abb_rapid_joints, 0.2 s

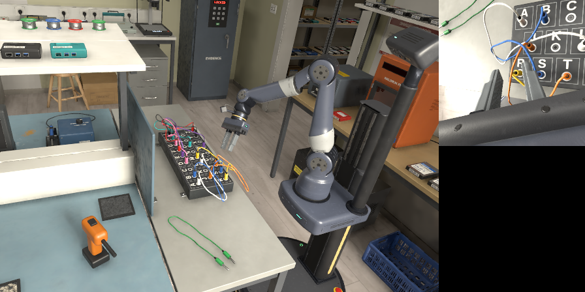R joints 51 19 102 43 66 -86, 397 -198 188, 48 39 -79, 31 -91 -25, 29. Torso joints 471. Base. Camera 997 852 924, -40 -75 -52, -91 41 12
MoveAbsJ [51.2,19.1,101.6,42.6,66.2,-85.7], vmax, fine, tool0;
g_MoveTo 29.4;
Set_torso [471.4];
Set_base [0.0,0.0,0.0];

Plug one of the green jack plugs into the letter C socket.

MoveAbsJ [46.8,20.9,99.4,43.4,68.0,-74.0], vmax, fine, tool0;
Set_base [0.0,0.1,0.0];
